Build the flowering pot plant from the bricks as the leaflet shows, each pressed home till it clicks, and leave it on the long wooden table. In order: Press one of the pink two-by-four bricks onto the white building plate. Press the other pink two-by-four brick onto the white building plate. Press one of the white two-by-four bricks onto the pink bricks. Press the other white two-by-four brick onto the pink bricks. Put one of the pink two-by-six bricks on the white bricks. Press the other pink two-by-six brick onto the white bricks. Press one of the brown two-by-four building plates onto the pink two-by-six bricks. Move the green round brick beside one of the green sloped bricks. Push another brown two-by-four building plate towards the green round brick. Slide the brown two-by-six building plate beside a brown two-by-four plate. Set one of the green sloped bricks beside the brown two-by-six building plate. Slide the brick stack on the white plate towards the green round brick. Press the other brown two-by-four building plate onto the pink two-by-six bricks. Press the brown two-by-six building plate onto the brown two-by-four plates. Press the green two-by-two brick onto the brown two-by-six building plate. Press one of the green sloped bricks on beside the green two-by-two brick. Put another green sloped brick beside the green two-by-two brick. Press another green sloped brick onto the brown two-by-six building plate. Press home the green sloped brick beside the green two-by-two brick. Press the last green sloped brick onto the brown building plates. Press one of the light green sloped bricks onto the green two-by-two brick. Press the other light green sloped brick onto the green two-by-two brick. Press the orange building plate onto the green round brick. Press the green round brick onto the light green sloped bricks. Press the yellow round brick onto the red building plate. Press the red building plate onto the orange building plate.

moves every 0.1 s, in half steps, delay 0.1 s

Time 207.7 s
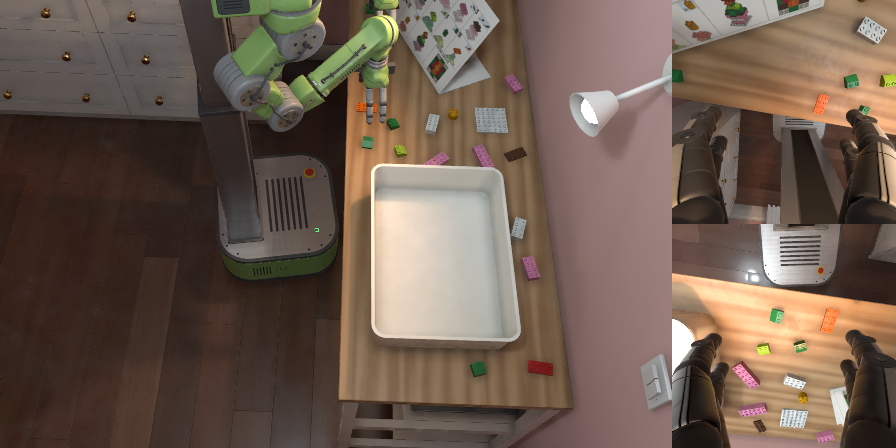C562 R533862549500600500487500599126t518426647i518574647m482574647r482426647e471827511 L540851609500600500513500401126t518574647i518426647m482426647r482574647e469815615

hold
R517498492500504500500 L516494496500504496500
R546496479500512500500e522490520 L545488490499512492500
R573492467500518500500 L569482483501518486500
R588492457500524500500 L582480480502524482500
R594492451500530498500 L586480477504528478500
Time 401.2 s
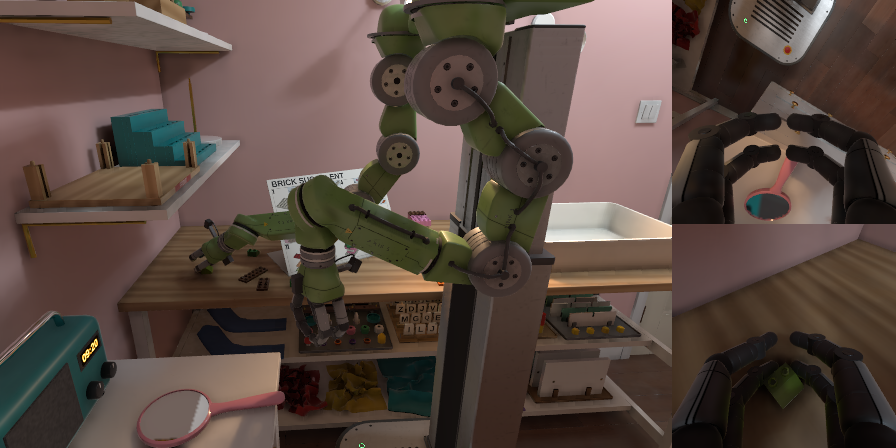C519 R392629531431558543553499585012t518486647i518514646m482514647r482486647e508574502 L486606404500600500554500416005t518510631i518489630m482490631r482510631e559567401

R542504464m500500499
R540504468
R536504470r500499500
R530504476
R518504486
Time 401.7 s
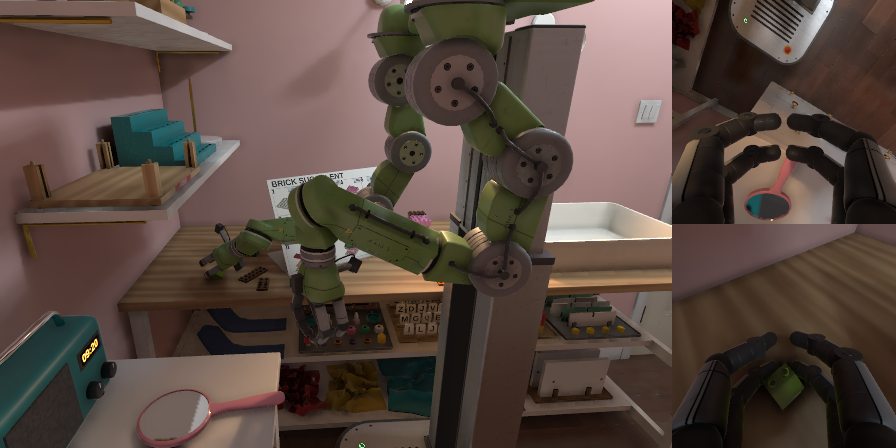C519 R401629522431558543553500585012t518486647i518514646m482514646r482486647e519576500 L486606404500600500554500416005t518510631i518489630m482490631r482510631e559567401

R508502496
R500500502
R498494504
R498482502
R500470500
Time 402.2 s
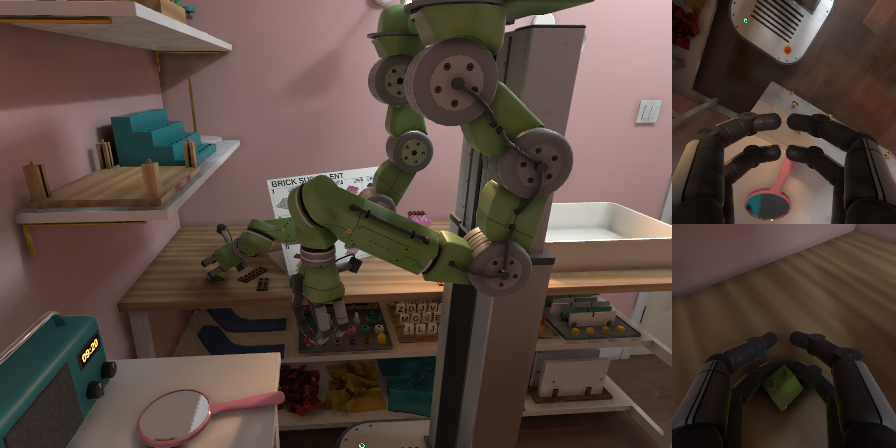C519 R402628522432559543553499585012t518486647i518514646m482514646r482486647e521576500 L486606404500600500554500416005t518510631i518489630m482490631r482510631e559567401

R504464498
R506464496r500501500
R504476496
hold
hold
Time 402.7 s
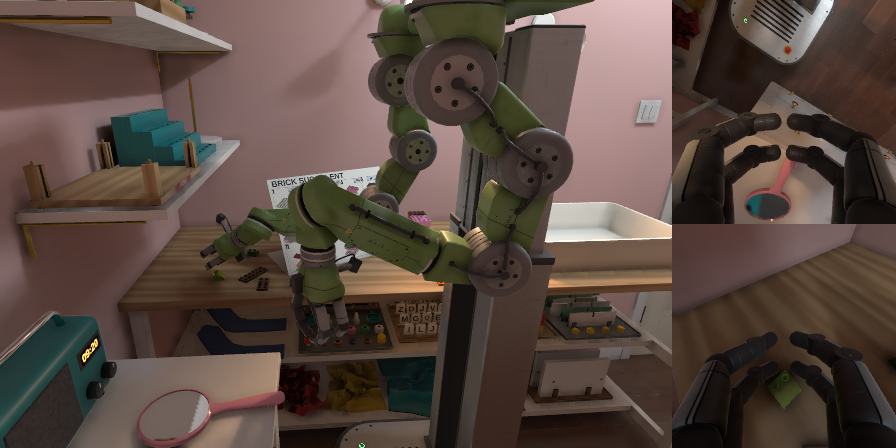C519 R403621521432559543553499585012t518486647i518514646m482514646r482486647e522575500 L486606404500600500554500416005t518510631i518489630m482490631r482510631e559567401

hold
R498498520498520500500t500494500i500505500m500506500r500494500
R498496538498542502500t500489500i500511500m500511500r500489500
R504498544500560500500t500484500i500516500m500516500r500484500
R512504544500574500500t500486500i500515500m500514500r500485500
R518508546500584500500
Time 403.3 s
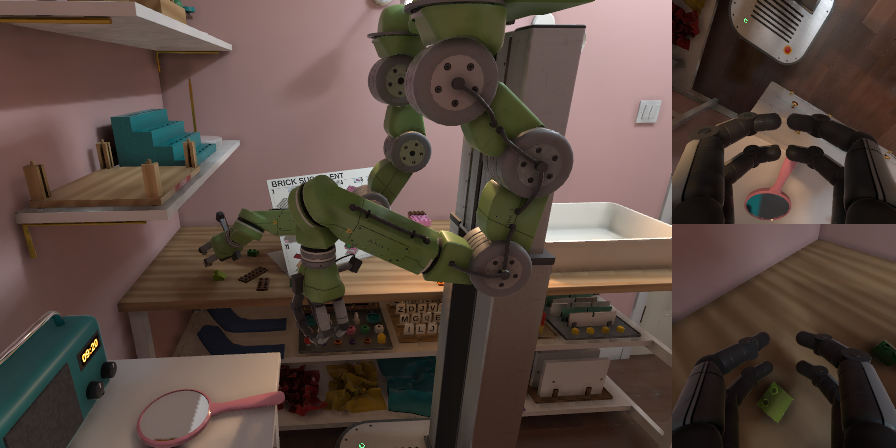C519 R404621528445559559573500568032t518475647i518523647m482524646r482477647e514574499 L486606404500600500554500416005t518510631i518489630m482490631r482510631e559567401

R522506548500588500500
R524504550498588498500
R526502552496584498500
R528498554494578498500
R532498554490570500500
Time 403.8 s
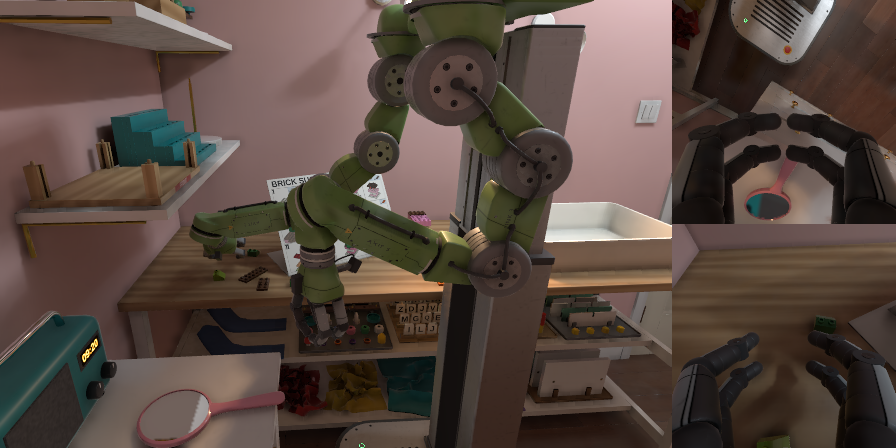C519 R411623541501560580600501498050t518467647i518533646m482533646r482467647e484564497 L486606404500600500554500416005t518510631i518489630m482490631r482510631e559567401

R534496554490556502500
R536496554490540502500
R542498552490522504500
R544498550492506504500
R540500538494500502500
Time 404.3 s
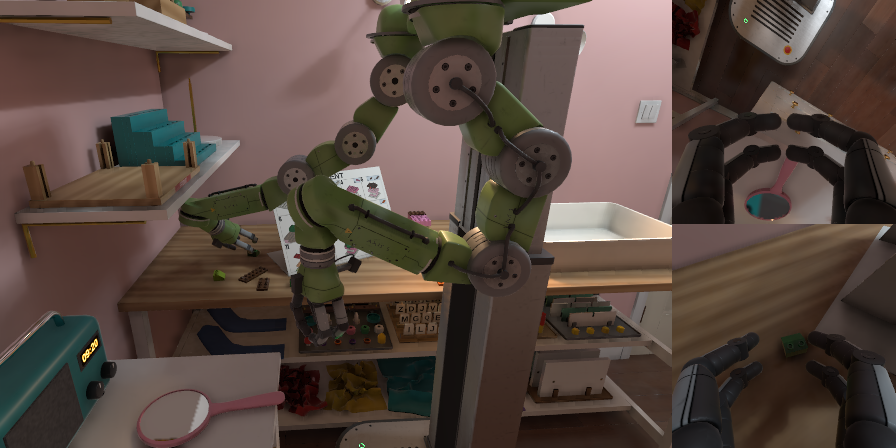C519 R420623555533567567590500455051t518467647i518533646m482533646r482467647e473556506 L486606404500600500554500416005t518510631i518489630m482490631r482510631e560567401

R528498524
R514500510
R504500502
hold
hold
